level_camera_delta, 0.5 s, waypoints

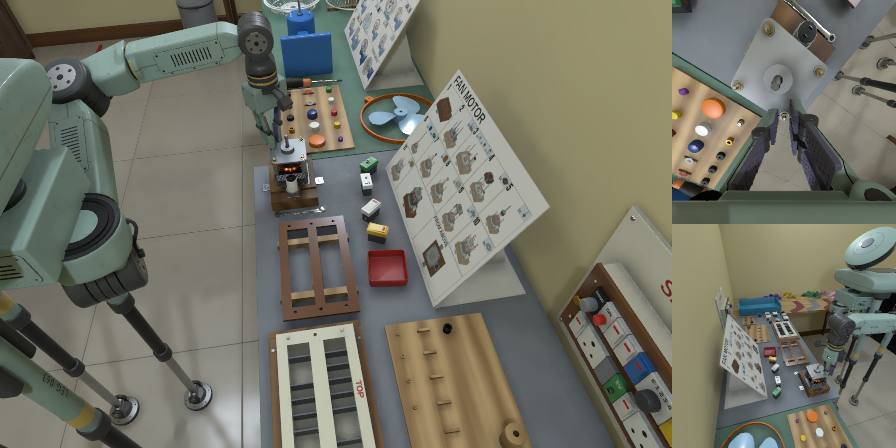R -173 640 840, 0 100 0, -74 0 -67, 14. Base. Camera 770, -3 75 66, 100 4 0

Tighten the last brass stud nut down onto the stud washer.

R505501497500453500486 B500500500
